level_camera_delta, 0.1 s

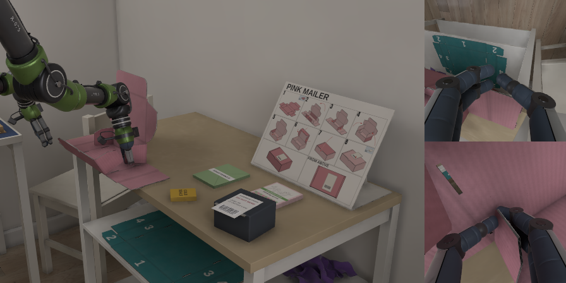R -273 663 1601, 4 92 38, -32 -35 88, 0, tips 0 -3 141, 12 9 147, -12 9 147. L -595 647 1743, 40 91 -13, -52 34 78, 3, tips 0 11 146, 12 -10 147, -12 -9 147. Base. Camera 1481, 0 35 94, 100 0 0

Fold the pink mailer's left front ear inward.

R499510500499500501501t500512495i500482492m500484494 L515503475503499503500t500501500i500500500m500500500 B500500500
